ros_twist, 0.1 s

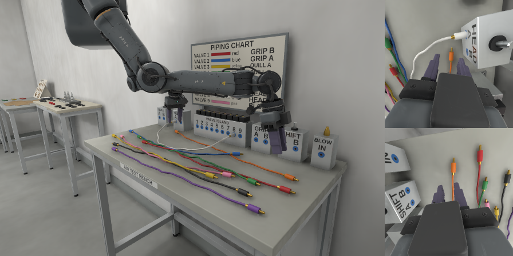R 591 -477 84, 15 -19 -97, -79 -62 0, 26. L 306 56 78, -5 24 -97, 97 24 1, 45. Base. Camera 215 -1103 344, 15 95 -26, 99 -16 -3

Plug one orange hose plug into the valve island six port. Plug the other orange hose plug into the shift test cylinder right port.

right_twist: {linear: {x: 0.024, y: -0.115, z: -0.027}, angular: {x: 0.02, y: 0.01, z: -0.61}}
right_gripper: {position: 0.026}
left_twist: {linear: {x: 0.015, y: -0.032, z: -0.015}, angular: {x: 0.00, y: 0.01, z: 0.53}}
left_gripper: {position: 0.045}
cmd_vel: {linear: {x: 0.000, y: 0.000}, angular: {z: 0.00}}
